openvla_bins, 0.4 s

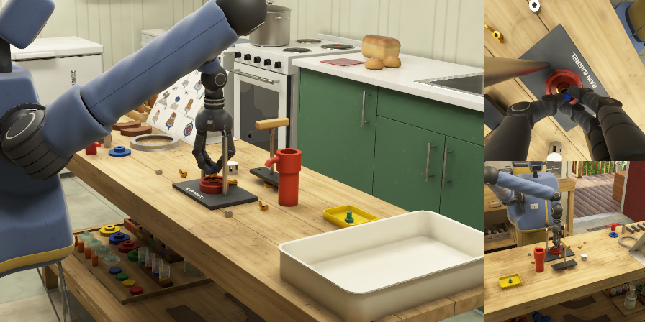R -82 14 2256, -1 96 28, -99 -5 15, 0, tips 0 -10 176, 15 15 180, -15 1 174. Camera 742, 0 -96 -28

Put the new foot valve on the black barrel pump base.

130 136 129 128 128 128 0 128 128 128 128 128 128 128 128 128
